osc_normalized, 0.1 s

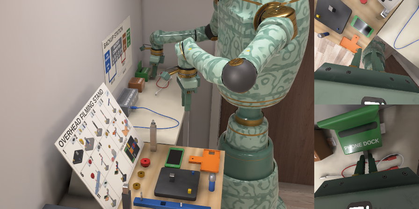R 328 -528 31, 10 -4 -99, -39 -92 0, 11. L 338 177 207, 0 0 -100, 0 -100 0, 28. Base. Camera 656 1329 846, -16 -87 -47, -98 19 -1

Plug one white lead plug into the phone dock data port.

[0.013, -0.007, 0.002, 0.000, 0.000, 0.000, 0.90, 0.000, 0.000, 0.000, 0.000, 0.000, 0.000, 0.48, 0.000, 0.000, 0.000]
